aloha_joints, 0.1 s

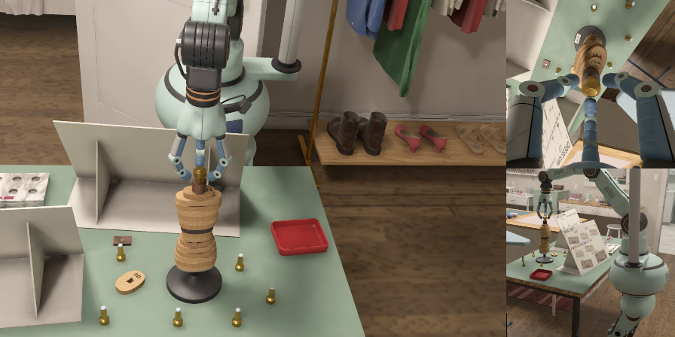R joints 8 34 68 1 72 -5, 593 -81 305, 1 0 -100, 100 -6 1, 35, tips 0 -25 146, 22 13 147, -22 13 147. Torso joints 310. Base. Camera 1527 -155 991, -80 15 -58, 12 99 9
[0.138, 0.600, 1.186, 0.016, 1.257, -0.083, 0.25, 0.000, -0.025, 0.146, 0.022, 0.013, 0.147, -0.022, 0.013, 0.147, 0.310, 0.000, 0.000, 0.000]

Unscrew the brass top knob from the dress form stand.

[0.139, 0.600, 1.186, 0.018, 1.259, 0.379, 0.25, 0.000, -0.025, 0.146, 0.023, 0.013, 0.147, -0.022, 0.012, 0.146, 0.310, 0.000, 0.000, 0.000]
